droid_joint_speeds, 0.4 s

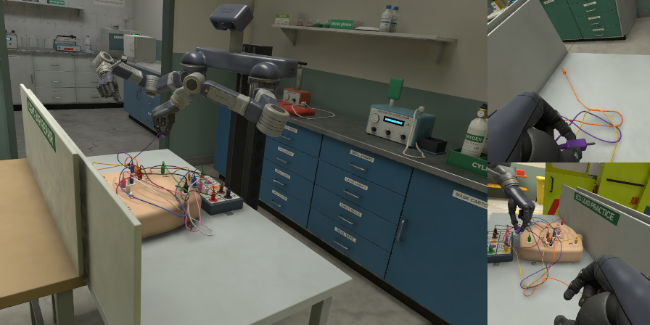R joints 83 75 -65 85 125 -90 -27, 411 -323 255, -18 50 -85, 75 63 21, 11, tips 14 29 124, 15 66 125, 6 43 74, -10 41 66, -21 39 60. L joints 41 82 -74 102 89 -69 9, 457 45 207, -12 -10 -99, -61 79 -1, 0, tips 16 -36 124, 16 -58 126, 7 -45 63, -10 -43 56, -22 -41 51. Torso joints 543. Base. Camera 1340 1132 590, -75 -58 -33, -64 76 10

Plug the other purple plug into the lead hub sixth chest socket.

[0.00, 0.00, 0.00, 0.00, 0.00, 0.00, 0.00, 0.89, 0.000, 0.000, 0.000, 0.000, 0.000, 0.000, 0.000, 0.000, 0.000, 0.000, 0.000, 0.000, 0.000, 0.000, 0.000, 0.71, -0.18, 0.11, 0.46, 0.23, -0.24, -1.52, 1.00, 0.000, 0.000, 0.000, 0.000, 0.000, 0.000, 0.000, 0.000, 0.000, 0.000, 0.000, 0.000, 0.000, 0.000, 0.000, 0.001, 0.000, 0.000, 0.000]
